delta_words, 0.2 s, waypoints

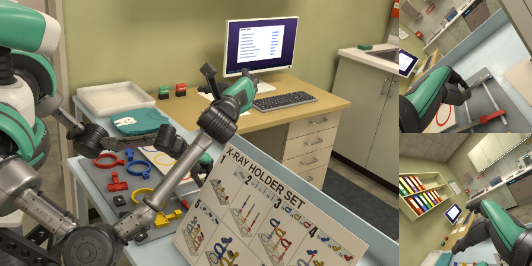R 85 322 923, -32 16 93, 89 -28 36, 96, tips 15 -12 123, 21 106 124, 4 106 125, -13 107 122, -28 104 102. L 64 709 1059, 13 99 6, -84 14 -53, 0, tips 15 -39 124, 16 -57 125, 6 -44 63, -10 -41 57, -22 -41 51. Base. Camera 1614, 3 45 89, 100 -8 0

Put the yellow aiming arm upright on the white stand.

R away 1 tipaway 0 L left 9 up 26 away 30 tipnear 8 tipright 5t502489496i502511496m500499499r499499499l500499499 B500500500
